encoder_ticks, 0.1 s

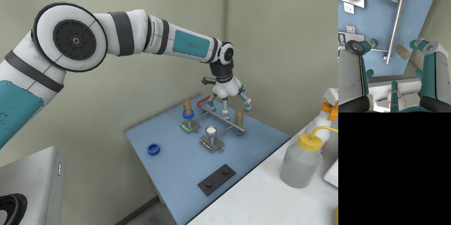R joints -7 54 61 0 48 44, 824 99 148, 30 4 -95, 77 -61 22, 117, tips 0 -69 147, 62 -20 146, 39 53 147, -38 52 146, -63 -20 147. Torso joints 726. Base. Camera 385 -306 538, 30 78 -56, 87 -46 -17
1965,2657,2741,2047,2591,2552,117,0,-69,147,62,-20,146,39,53,147,-38,52,146,-63,-20,147,726,0,0,2048

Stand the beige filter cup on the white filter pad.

1966,2707,2682,2051,2531,2491,99,0,-62,147,51,-17,146,32,44,147,-31,43,146,-52,-17,147,726,0,0,2048
